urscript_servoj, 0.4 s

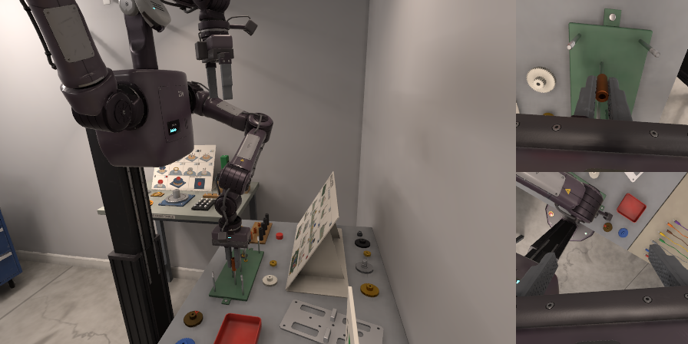R joints 171 31 -122 117 -80 66 125, 334 -139 606, 0 1 -100, 59 -81 -1, 110. L joints 69 -5 -111 85 -69 -19 90, 309 -86 90, -1 1 -100, -100 0 1, 13. Torso joints 937. Base. Camera 579 -795 622, -23 93 -30, 97 22 -5
servoj([2.9774, 0.5438, -2.1242, 2.0362, -1.3946, 1.1470, 2.1845]) # right
rq_move(0) # right
servoj([1.2003, -0.0854, -1.9348, 1.4752, -1.2114, -0.3343, 1.5685]) # left
rq_move(225) # left
set_torso([0.937])
set_base([0.000, 0.000, 0.0000])

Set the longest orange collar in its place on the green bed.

servoj([1.1403, -0.1047, -1.9832, 1.3788, -1.1388, -0.3504, 1.4971]) # left
rq_move(255) # left
